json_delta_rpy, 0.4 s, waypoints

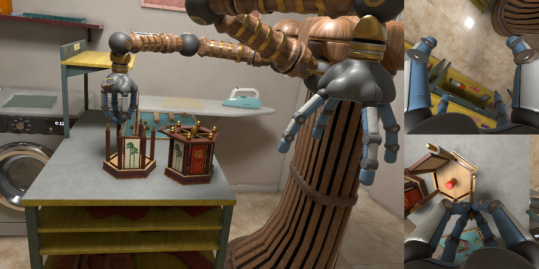R 769 80 179, 1 0 -100, 53 -85 1, 9, tips 0 -15 177, 14 0 177, 1 14 177, -14 0 178. L 202 656 340, 0 0 -100, 0 -100 0, 195, tips 0 110 179, 110 0 179, 0 -110 179, -110 0 179. Base. Camera 512 1218 544, -6 -94 -33, -99 2 10

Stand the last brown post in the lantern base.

{"right": {"position": {"x": 0.0, "y": -2.0, "z": 0.0}, "rotation": {"roll": 0.4, "pitch": 0.5, "yaw": 0.0}, "grip": 0.00, "thumb": {"thumb_x": 0.0, "thumb_y": 20.7, "thumb_z": -13.6}, "index": {"index_x": -31.0, "index_y": 2.7, "index_z": -22.0}, "middle": {"middle_x": -2.8, "middle_y": -30.1, "middle_z": -21.0}, "ring": {"ring_x": 31.6, "ring_y": -0.4, "ring_z": -22.6}}, "left": {"position": {"x": -0.1, "y": -1.0, "z": 0.2}, "rotation": {"roll": 0.0, "pitch": 0.2, "yaw": 0.0}}, "base": {"forward": 0.1, "left": 0.2, "turn_left": 0.0}}
